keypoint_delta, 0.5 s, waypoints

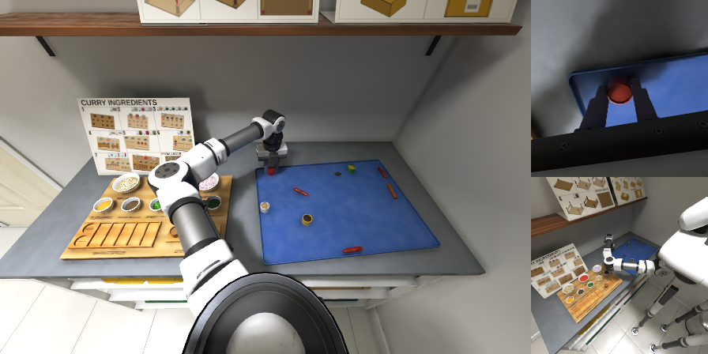R 23 570 557, -1 100 -1, 98 1 18, 31. Base. Head 0 48. Camera 597, 0 74 67, 100 0 0

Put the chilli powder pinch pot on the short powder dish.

R472434471507501499498500501 B500500500 E499500
